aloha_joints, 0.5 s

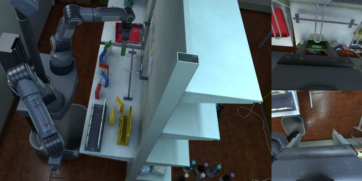R joints 51 -3 -5 93 -12 73 -54, 226 -548 223, 0 0 -100, 0 -100 0, 110. L joints -56 39 -82 82 20 83 -21, 468 238 262, 0 0 -100, 0 -100 0, 65. Torso joints 561. Base. Camera 459 -895 1436, 7 55 -83, 99 7 13
[-0.985, 0.677, -1.426, 1.440, 0.345, 1.448, -0.375, 0.59, 0.887, -0.050, -0.087, 1.625, -0.210, 1.278, -0.942, 1.00, 0.561, 0.000, 0.000, 0.000]

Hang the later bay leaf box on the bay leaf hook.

[-0.801, 0.758, -1.312, 1.246, 0.406, 1.504, -0.365, 0.58, 0.887, -0.050, -0.087, 1.625, -0.210, 1.278, -0.943, 1.00, 0.561, 0.000, 0.000, 0.000]
